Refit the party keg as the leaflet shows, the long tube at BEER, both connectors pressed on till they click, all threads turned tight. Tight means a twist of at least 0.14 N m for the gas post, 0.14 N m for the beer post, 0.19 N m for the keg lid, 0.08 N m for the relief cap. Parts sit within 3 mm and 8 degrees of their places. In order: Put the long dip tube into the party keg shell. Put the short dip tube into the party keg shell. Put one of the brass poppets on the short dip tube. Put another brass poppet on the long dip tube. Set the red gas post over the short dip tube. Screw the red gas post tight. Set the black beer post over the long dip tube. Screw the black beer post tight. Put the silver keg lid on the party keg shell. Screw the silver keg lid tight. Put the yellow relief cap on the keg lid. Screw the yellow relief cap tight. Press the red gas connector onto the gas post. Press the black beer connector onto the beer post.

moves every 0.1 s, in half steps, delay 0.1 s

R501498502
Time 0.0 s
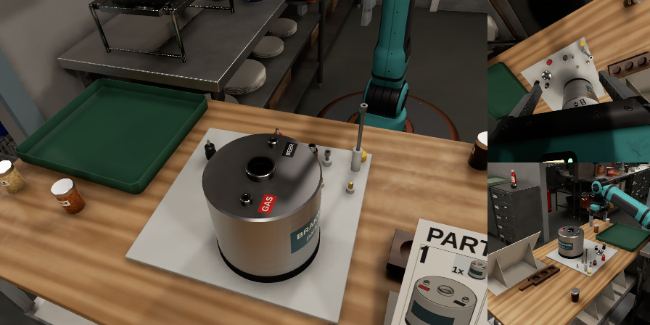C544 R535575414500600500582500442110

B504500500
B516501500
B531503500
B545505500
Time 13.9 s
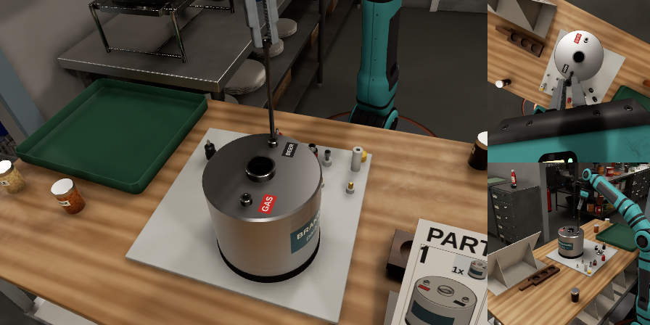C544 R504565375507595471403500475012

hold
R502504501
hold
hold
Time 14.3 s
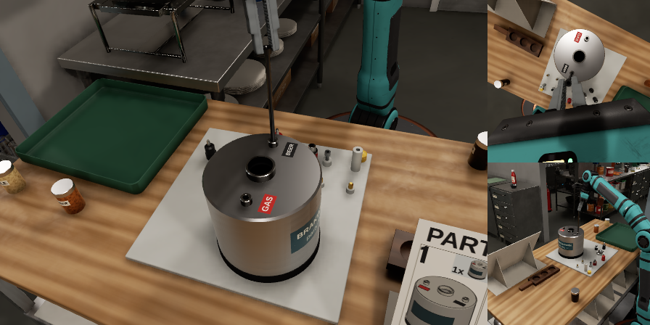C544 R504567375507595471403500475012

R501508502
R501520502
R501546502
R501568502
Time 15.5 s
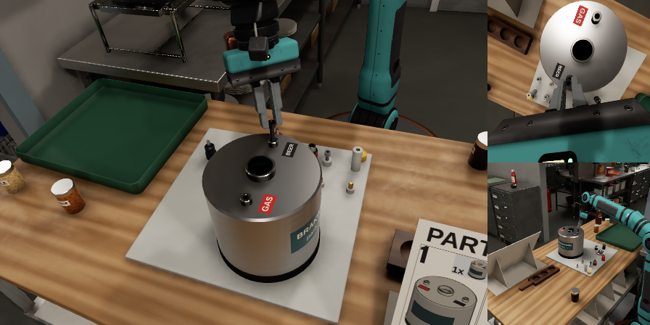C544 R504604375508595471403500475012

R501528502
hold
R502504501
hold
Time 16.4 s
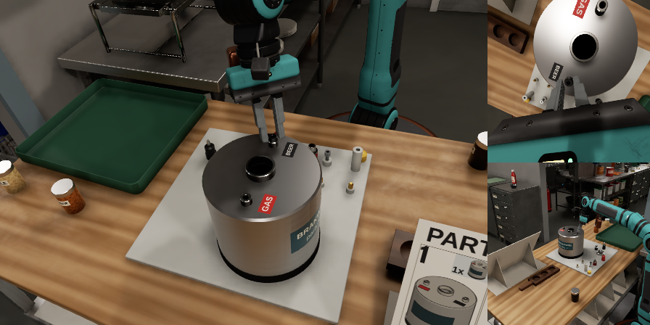C544 R504608375507595471403500475029

hold
hold
hold
R502488501
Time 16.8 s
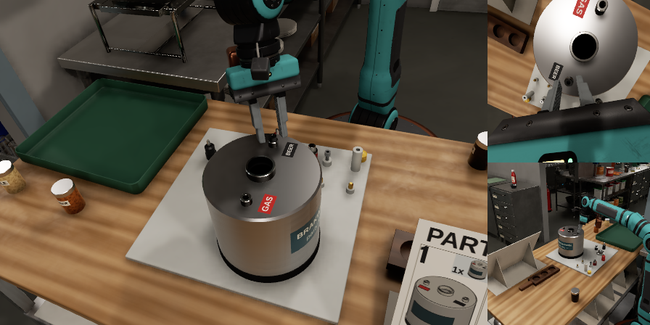C544 R504608375507595471403500475029

R502478501
R505460504502498501500
R509446511502494501503
R520448523506488502500
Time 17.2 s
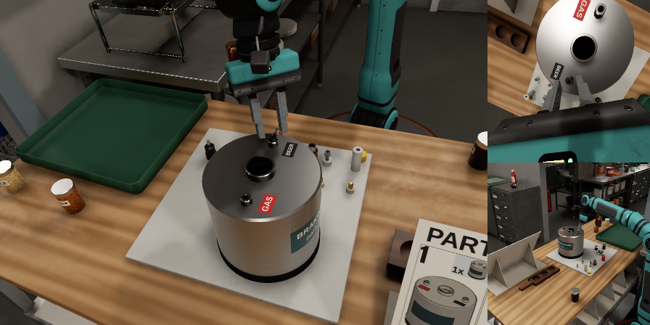C544 R504604375507596472403500475029

R535464537507480504500
R551492553513470506500
R566518567517460507500
R574544576519454508500
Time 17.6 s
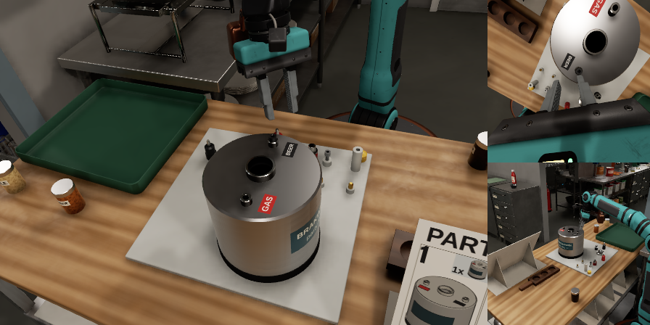C544 R510600381508597477407499463032

R577564579520452510500
R577582579517454511500
R572592575517456511500
R567602570516460511500
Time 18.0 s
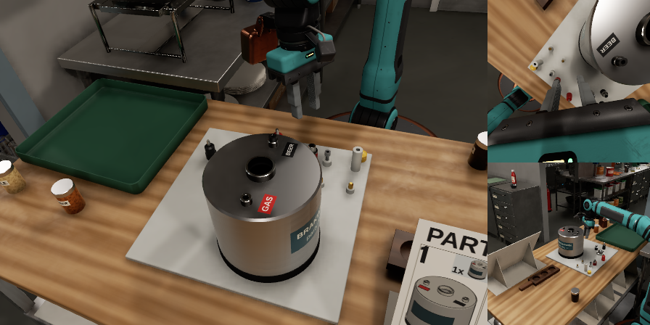C544 R523613395507599491422499438032

R559608563514464510500
R551612553510470509500
R543612544508474509500
R530604532506482508500
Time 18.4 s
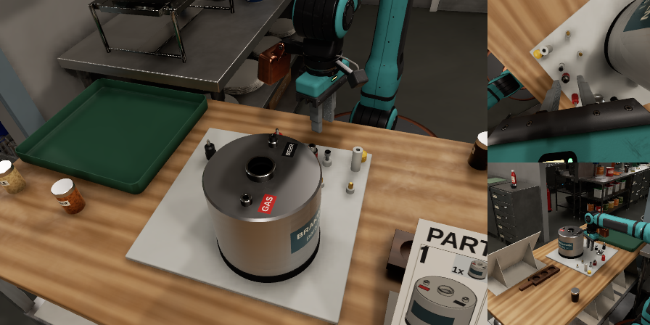C544 R531629403503600498434500425032

R521588521503488505500
R509566511
R505544506
R503526503
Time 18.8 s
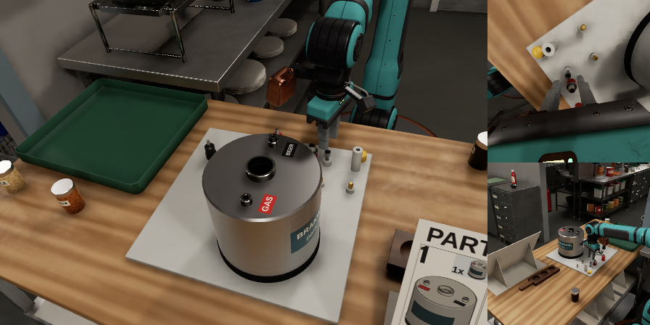C544 R534643406500600500439500421032

R501514502
hold
hold
hold
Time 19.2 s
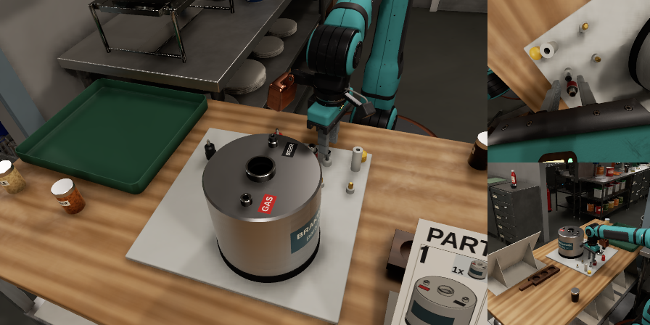C544 R534646407500600500439500421032

R501506502
R501516502
R501526504
R501528502
R501522502
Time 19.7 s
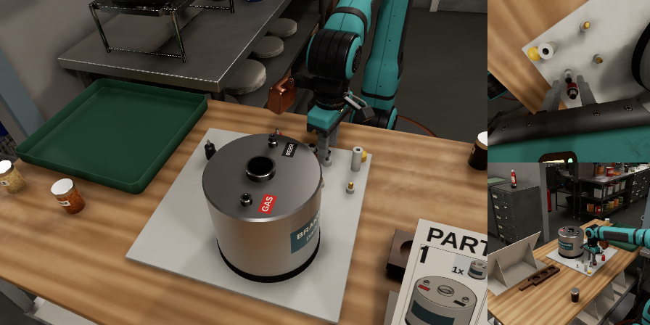C544 R534649407500600500439500421032

R499514502
hold
hold
hold
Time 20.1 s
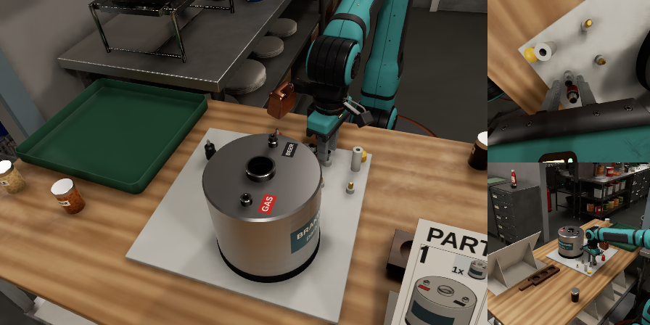C544 R534652407500600500439500421032

R502498501500500500468
hold
hold
hold
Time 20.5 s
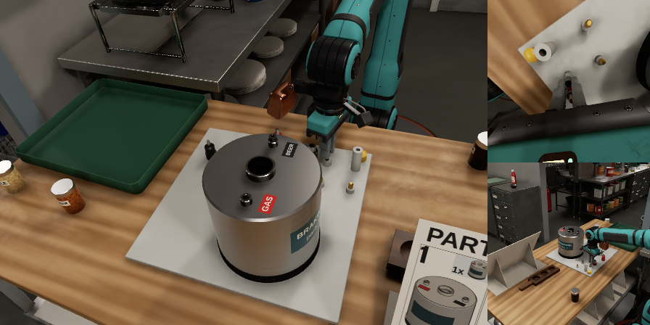C544 R534652407500600500439500421012

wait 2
R501488502
R501474502
R499450502
R500426500
R495398494500502500500
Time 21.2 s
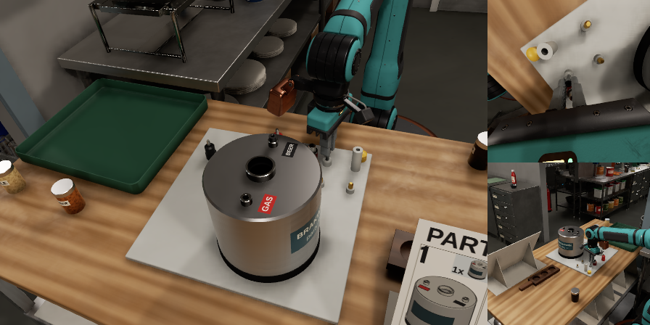C544 R534648407500600500439500421012

R493378488500504500500
R484366477500508500500
R477364466500510500500
R466368452500514500500
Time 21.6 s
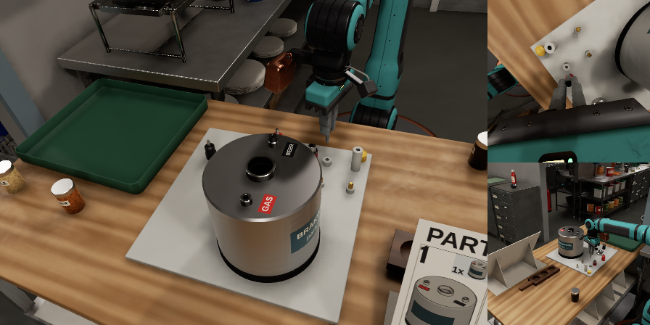C544 R533630405500600499438499422012

R459374440500516500500
R449386427500522500500
R442398414500524500500
R435412404501528498500
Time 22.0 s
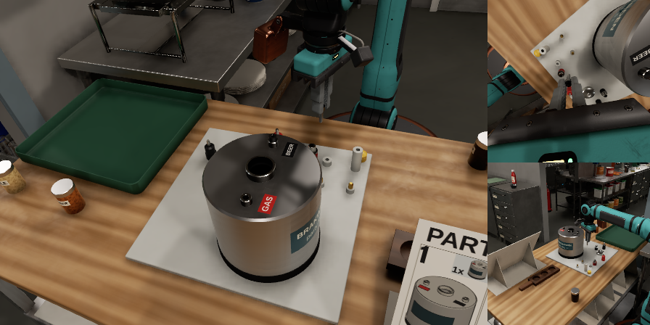C544 R527610396499600500431499428012

R429426396500530500500
R424440390500532500500
R421454387500532500500
R419468385498534499500
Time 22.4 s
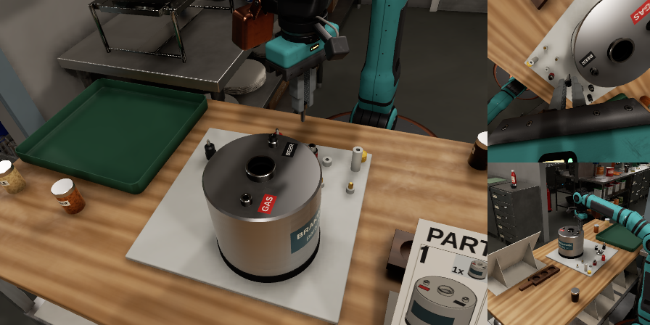C544 R516596379500600500420500440012

R418480382498534499500
R418494382498534499500
R421506385500532500500
R432518399500530500500
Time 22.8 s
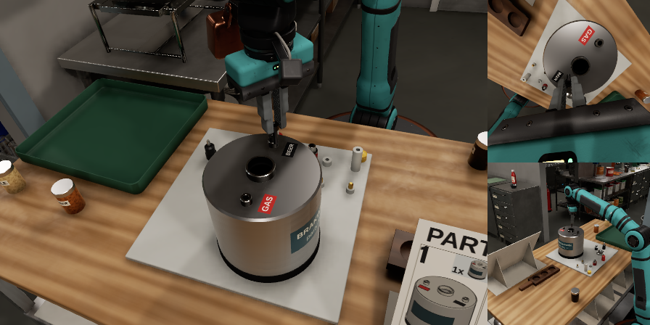C544 R503592360500600500410500456012

R445524417500524500500
R462528445498516501500
R478526469498510501500
R489520486
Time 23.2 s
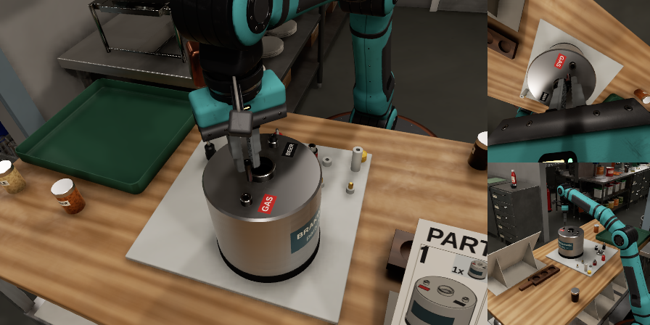C544 R492596345500600500405500470012

R497512497500502500500
hold
hold
hold
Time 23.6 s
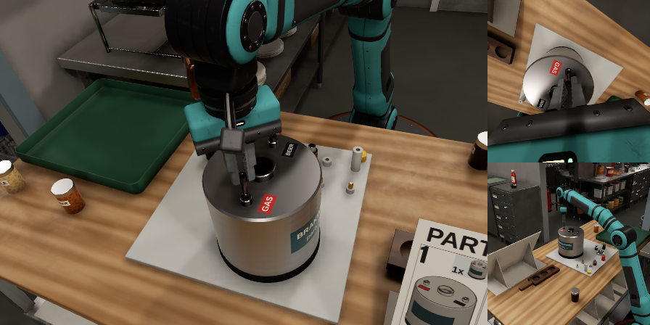C544 R491599343500600500404500472012

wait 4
R502504501
R502512501
R502518501
R499522502
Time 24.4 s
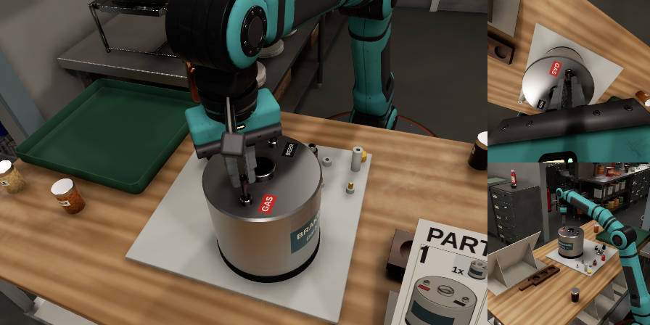C544 R491601343500600500404500471012

R499528502
R499534502
R501532502
R501526502
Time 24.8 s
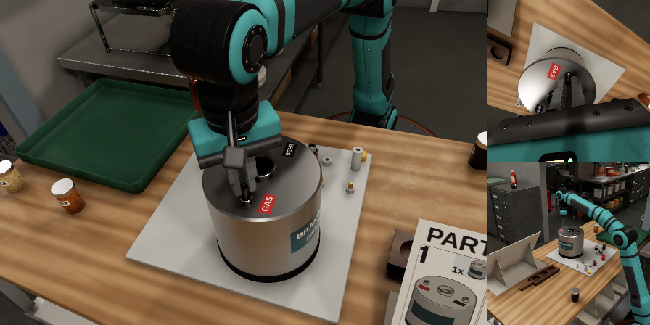C544 R491606343500600500404500471012

R501516502
R501508502
hold
hold
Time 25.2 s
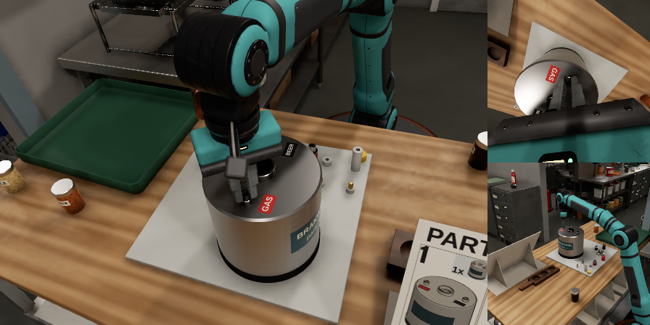C544 R491608343500600500404500472012

hold
R500498500500500500517
hold
hold
R501498502
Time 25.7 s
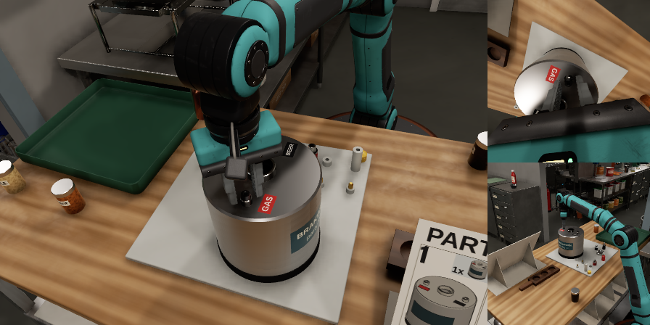C544 R491608343500600500404500472029

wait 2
R501488502
R503478503
R508464509500496500500
R518458516500492500500
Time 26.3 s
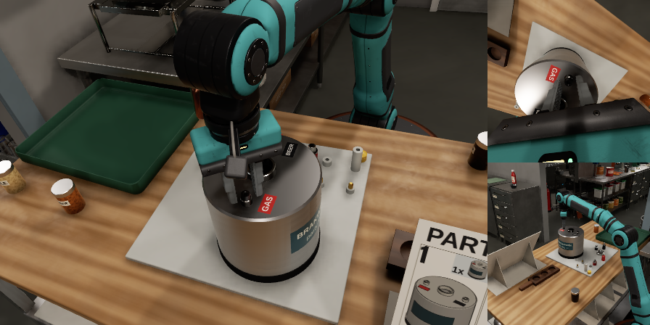C544 R491607343500600500404500472029

R538454532500482500500
R561456549500472500500
R583462566500462500500
R596474578500454500500
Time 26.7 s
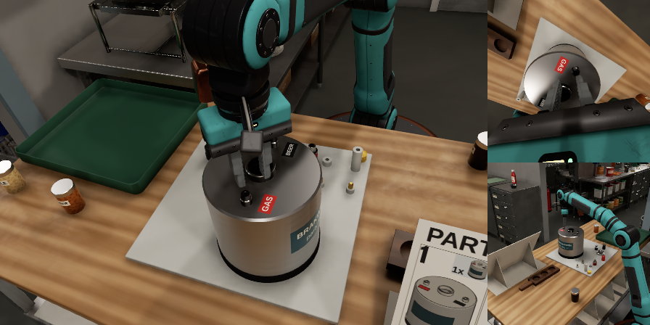C544 R496601347500600500407500464029

R605488583500450500500
R608502586500448500500
R608518586500450500500
R604534585500450500500
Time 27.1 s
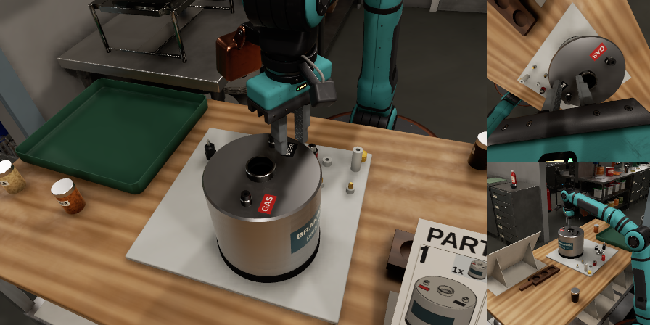C544 R515599362500600500422500437029

R599550581500454500500
R593566575500456500500
R584584569500460500500
R574598559500466500500
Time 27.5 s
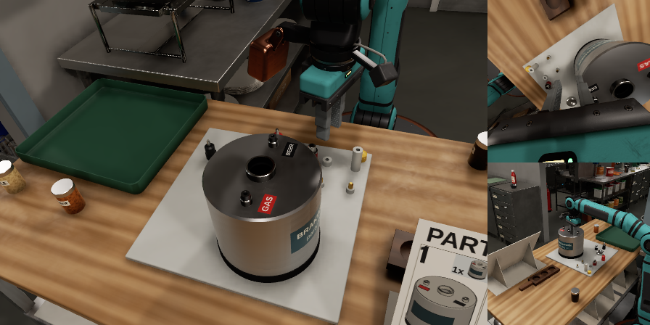C544 R529606373499600500439500421029

R561612549500472500500
R549620539500478500500
R535624529501482498500
R527622522501488498500
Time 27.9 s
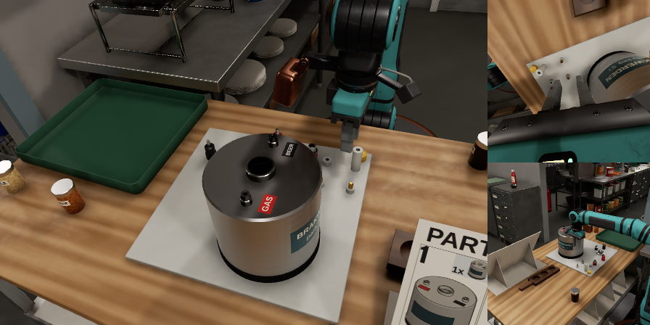C544 R541626382499600500456500410029

R516608515500492500500
R509590511
R505566506
R501544502
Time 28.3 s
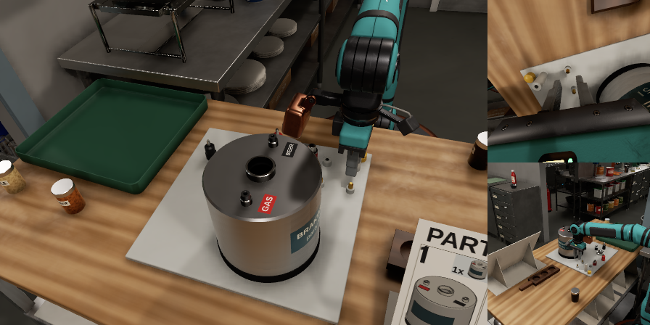C544 R543642384500600500460500408029

R501526502
R499512502
hold
hold
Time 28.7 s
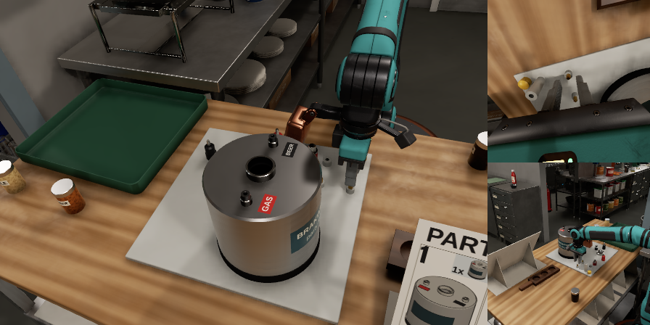C544 R543649384500600500460500408029

hold
R501504502
R501512502
R499524502
R499530502
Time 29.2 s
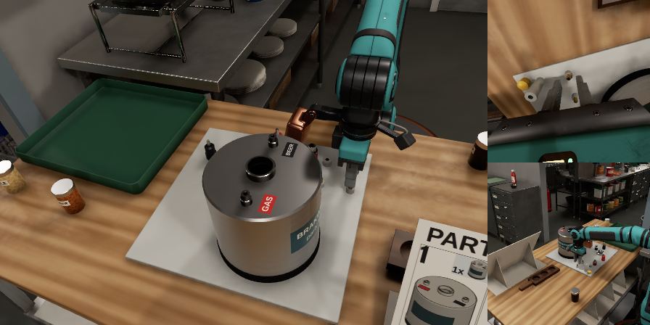C544 R543650385500600500460500408029

R499528502
R501522502
R501514502
R499508502
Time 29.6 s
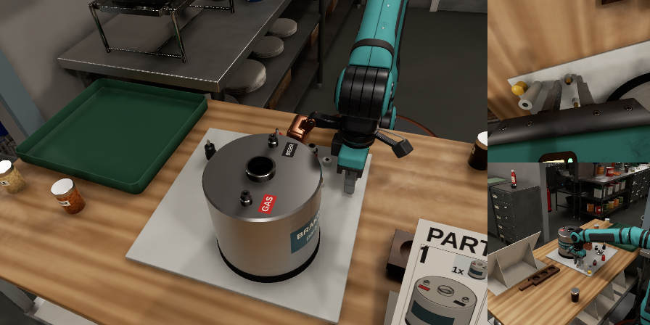C544 R543655385500600500460500408029

hold
hold
hold
R501498502500500500471
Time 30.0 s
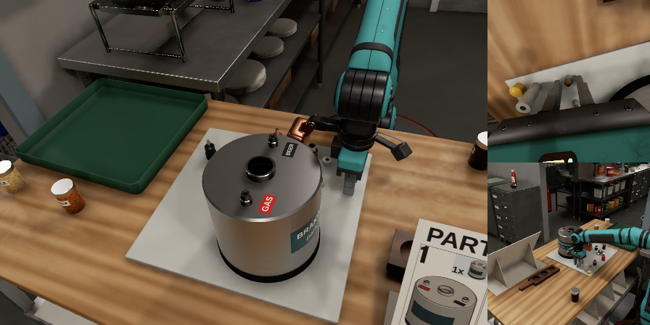C544 R543656385500600500460500408029

hold
hold
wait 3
R499488502
R499476502
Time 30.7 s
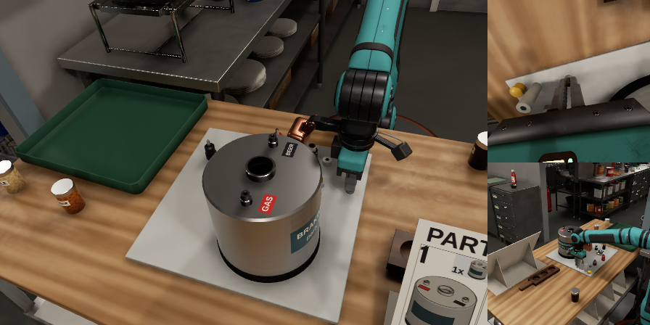C544 R543656385500600500460500408008

R499452502
R498430499498498499500
R495404496500496500500
R490384493500492500500
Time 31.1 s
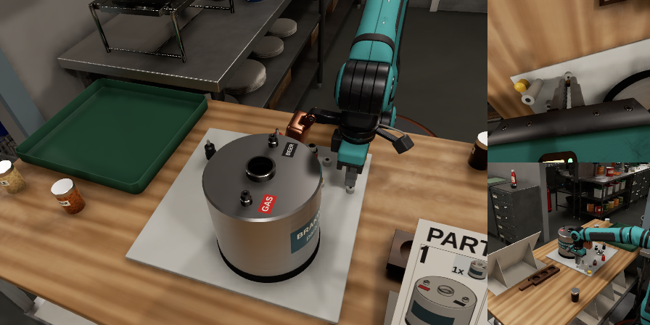C544 R543650385500600500460500408008

R481370486500486500500
R473366479500478500500
R461368470500470500500
R452372463500464500500
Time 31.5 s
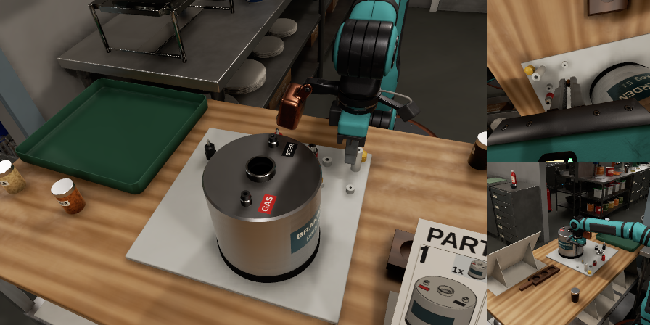C544 R540630382500600500466499406008

R441380453500456500500
R430390446500450500500
R420402439500442500500
R413414433500436500500
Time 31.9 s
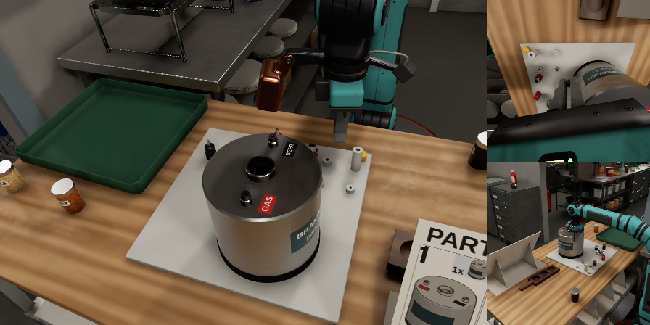C544 R532610375500600500489500401008

R405428426500430500500
R400442423500426500500
R395458417500424500500
R391474416500422500500
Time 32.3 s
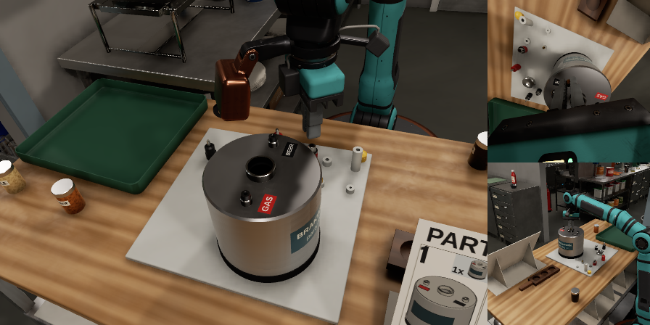C544 R517597364500600500527500404008

R395492419500424500500
R401508425500428500500
R420524439499442502500
R439534453499456502500
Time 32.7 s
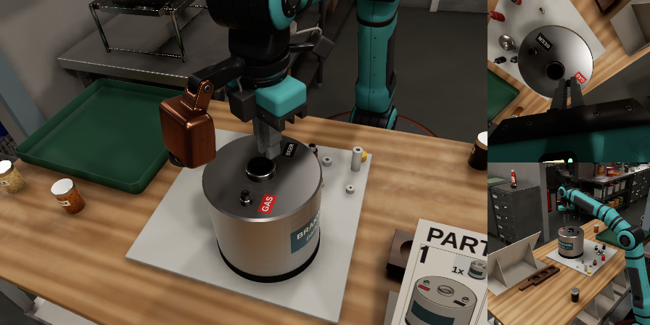C544 R500595350500600500564500424008

R462534472499472502500
R481530486498484499500
R493522494
hold
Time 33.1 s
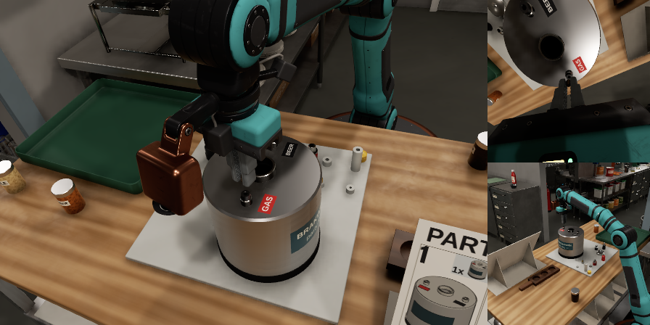C544 R492600344500600500579500438008

hold
R501500502
hold
hold
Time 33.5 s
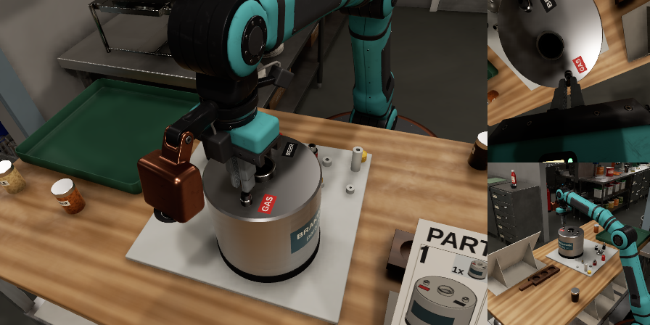C544 R491602343500600500579500439008

hold
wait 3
R500504500
R500512500
R500518500
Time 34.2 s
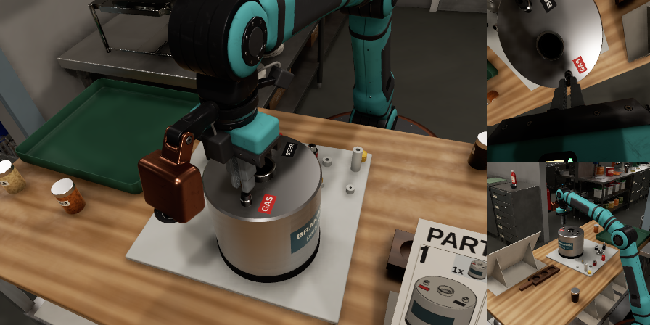C544 R491603343500600500579500439008

R501518502
R501512502
R501508502
hold
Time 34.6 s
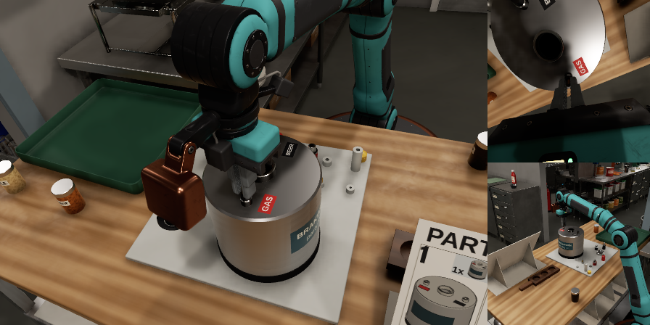C544 R491606343500600500579500439008

hold
hold
hold
R501498502500500500517
hold
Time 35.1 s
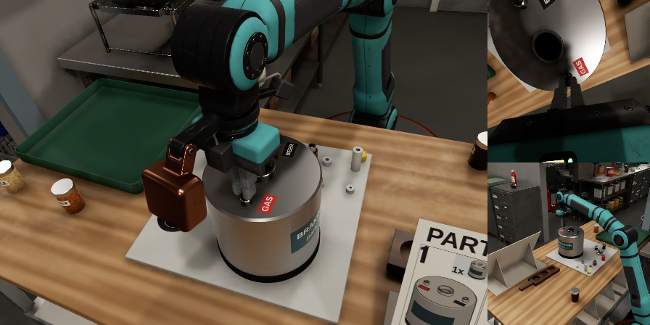C544 R491606343500600500579500439010

hold
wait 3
R501488502
R501476502
R505458506500496500500
